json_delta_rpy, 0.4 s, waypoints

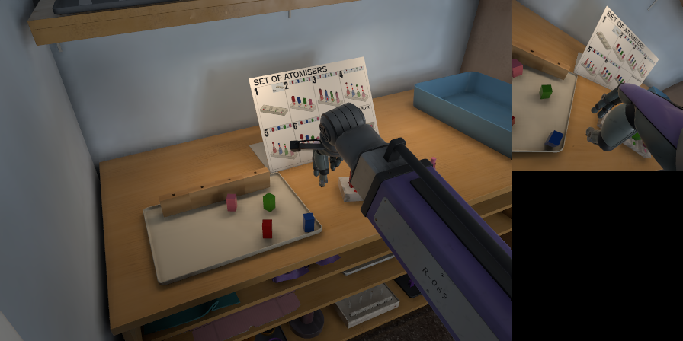R 611 -236 947, 0 -1 -100, 73 -68 1, 26, tips 15 27 122, 24 68 123, 6 68 123, -9 32 78, -18 32 70. Base. Camera 170 331 1466, 63 -52 -57, -66 -75 -5

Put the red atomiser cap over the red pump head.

{"arm": {"position": {"x": 49.2, "y": 124.8, "z": -52.5}, "rotation": {"roll": 0.2, "pitch": 0.2, "yaw": -1.4}, "thumb": {"thumb_x": 0.2, "thumb_y": -0.7, "thumb_z": 0.2}, "index": {"index_x": 0.0, "index_y": 0.6, "index_z": -0.2}, "middle": {"middle_x": 0.0, "middle_y": 0.5, "middle_z": -0.5}, "ring": {"ring_x": 0.0, "ring_y": -0.2, "ring_z": -0.6}, "little": {"little_x": 0.4, "little_y": 0.2, "little_z": -0.1}}, "base": {"forward": -0.1, "left": 0.0, "turn_left": 0.0}}
